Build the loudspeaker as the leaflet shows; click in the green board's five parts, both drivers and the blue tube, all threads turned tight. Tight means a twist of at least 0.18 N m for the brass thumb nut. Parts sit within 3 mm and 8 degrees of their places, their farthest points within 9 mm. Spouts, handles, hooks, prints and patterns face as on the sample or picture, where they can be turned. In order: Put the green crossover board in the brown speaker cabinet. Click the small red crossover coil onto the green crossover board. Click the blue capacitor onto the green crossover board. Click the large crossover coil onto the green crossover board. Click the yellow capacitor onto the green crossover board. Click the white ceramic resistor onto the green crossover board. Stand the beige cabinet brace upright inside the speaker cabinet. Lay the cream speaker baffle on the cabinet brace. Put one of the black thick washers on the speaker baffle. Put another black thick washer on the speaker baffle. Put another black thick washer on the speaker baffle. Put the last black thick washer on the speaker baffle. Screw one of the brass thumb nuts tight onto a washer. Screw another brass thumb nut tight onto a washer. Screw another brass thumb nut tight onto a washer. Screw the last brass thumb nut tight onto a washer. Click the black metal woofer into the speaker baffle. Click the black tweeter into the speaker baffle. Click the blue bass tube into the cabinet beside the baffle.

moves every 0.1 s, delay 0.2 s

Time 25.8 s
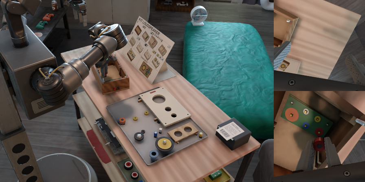C540 R452752591500600500461500408021e475660538 L412699657500600500441500580110e351620644

hold
R501508499
R501516499
R501523499
R500523500
R500518500
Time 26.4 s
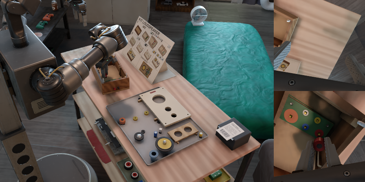C540 R453755591500600500461500408021e475662539 L412699657500600500441500580110e351620644

R500512500e498504502
R500508500e499502501
R500506500
R500504500
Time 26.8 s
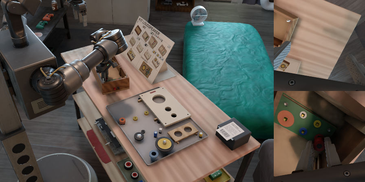C540 R453762591500600500461500408021e475667540 L412699657500600500441500580110e351620644

hold
hold
R500506499500499500500
R499511499
R500515499
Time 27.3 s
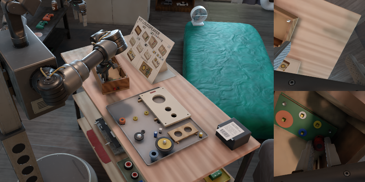C540 R453764591500600500461500408021e475667540 L412699657500600500441500580110e351620644

R500519499
R500520499
R500519499499500501500
hold
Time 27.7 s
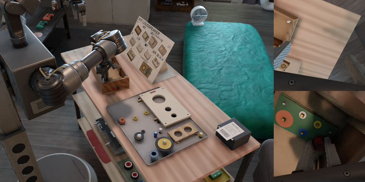C540 R453764591501600501461501408022e474668540 L411699656500600500441500580110e351620644

hold
R500512499
R500508499
R500504499
R500501499499500500510
